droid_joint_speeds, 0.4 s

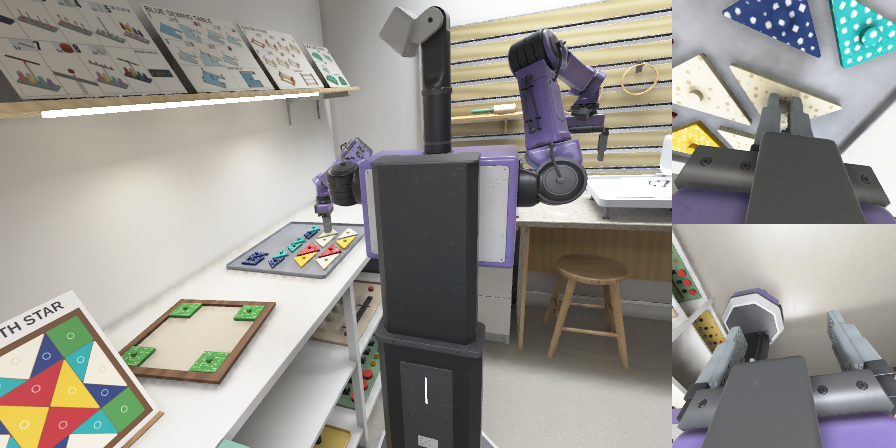R joints 162 -13 -27 98 45 -86 -5, 474 -346 323, 0 0 -100, 0 -100 0, 94. L joints 101 10 -50 59 76 -73 66, 540 556 29, 0 0 -100, 98 20 0, 13. Torso joints 709. Base. Camera -834 -142 564, 86 41 -32, 40 -91 -11

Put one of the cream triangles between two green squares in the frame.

[0.00, 0.00, 0.00, 0.00, 0.00, 0.00, 0.00, 0.00, 0.13, -0.06, -0.07, 0.14, 0.02, -0.07, -0.03, 1.00, 0.000, 0.000, 0.000, 0.000]
